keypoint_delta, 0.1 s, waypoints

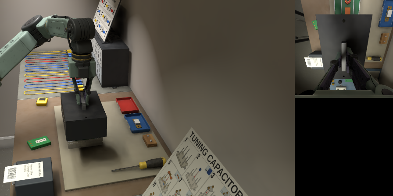R -188 505 955, -1 100 0, 95 1 31, 11. Base. Camera 750, 3 45 89, 100 -7 0

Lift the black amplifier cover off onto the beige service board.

R513505440511500503491500496 B500500500
